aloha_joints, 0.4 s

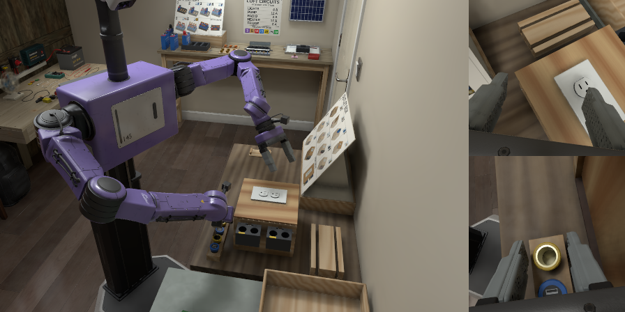R joints 79 17 67 87 106 48 -79, 395 88 55, -28 55 -79, 89 45 0, 44. L joints 110 83 61 131 41 60 32, 507 278 235, 63 -13 -76, -21 -98 0, 83. Torso joints 822. Base. Camera 1010 -668 934, -51 68 -54, 80 60 1
[1.923, 1.450, 1.066, 2.291, 0.711, 1.045, 0.559, 0.88, 1.378, 0.301, 1.173, 1.527, 1.855, 0.831, -1.387, 0.47, 0.822, 0.000, 0.000, 0.000]

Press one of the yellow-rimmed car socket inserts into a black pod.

[1.923, 1.450, 1.066, 2.291, 0.711, 1.045, 0.559, 0.88, 1.373, 0.297, 1.173, 1.520, 1.854, 0.828, -1.388, 0.05, 0.822, 0.000, 0.000, 0.000]
